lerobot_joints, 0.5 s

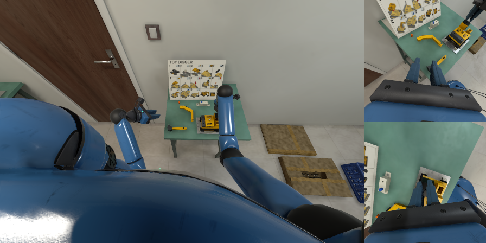R joints -17 27 86 -11 -107 -121, 597 -105 129, 15 -15 -98, -72 -69 0, 13. L joints 37 -8 129 47 -97 125, 442 282 183, 63 -44 -64, -57 -82 0, 29. Torso joints 676. Base. Camera 94 18 805, 48 13 -87, 27 -96 0
{"right_j1.pos": -16.6, "right_j2.pos": 27.4, "right_j3.pos": 86.1, "right_j4.pos": -11.3, "right_j5.pos": -107.5, "right_j6.pos": -120.9, "right_grip.pos": 14, "left_j1.pos": 36.6, "left_j2.pos": -8.4, "left_j3.pos": 129.1, "left_j4.pos": 47.1, "left_j5.pos": -97.0, "left_j6.pos": 124.8, "left_grip.pos": 31, "t1.pos": 676.4, "forward.pos": 0.0, "left.pos": 0.0, "turn_left.pos": 0.0}

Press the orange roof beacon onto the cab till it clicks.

{"right_j1.pos": -18.5, "right_j2.pos": 28.4, "right_j3.pos": 90.4, "right_j4.pos": -12.9, "right_j5.pos": -112.0, "right_j6.pos": -120.6, "right_grip.pos": 14, "left_j1.pos": 30.6, "left_j2.pos": -6.7, "left_j3.pos": 124.7, "left_j4.pos": 43.6, "left_j5.pos": -89.3, "left_j6.pos": 128.3, "left_grip.pos": 36, "t1.pos": 676.4, "forward.pos": 0.0, "left.pos": 0.1, "turn_left.pos": 0.0}
